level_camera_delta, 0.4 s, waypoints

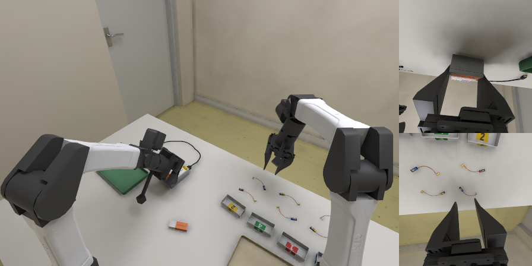R 248 545 474, -17 98 2, -91 -17 39, 38. L -116 631 506, 41 78 48, -75 -1 66, 60. Camera 657, 0 63 78, 100 0 0

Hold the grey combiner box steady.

R454506509494525512500 L503500499501506500490
